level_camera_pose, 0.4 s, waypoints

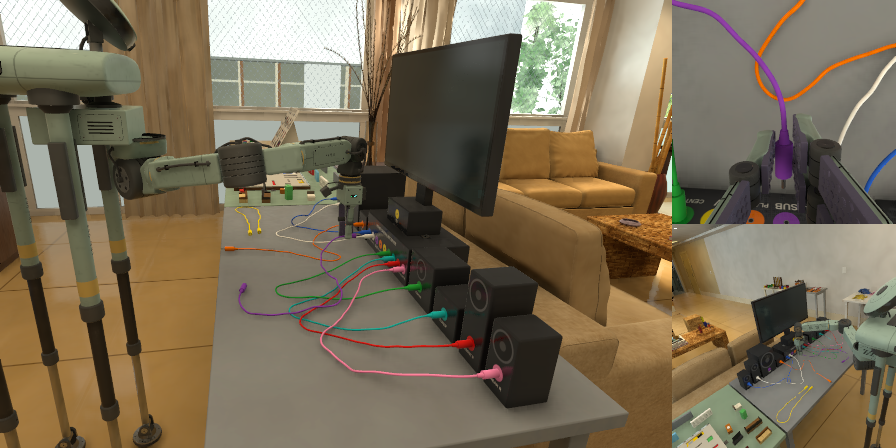R 48 407 1156, 0 100 0, -29 0 96, 13. Base. Camera 487, 1 32 95, 100 -4 0
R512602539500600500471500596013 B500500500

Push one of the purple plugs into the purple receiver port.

R521607544500600500476500597000
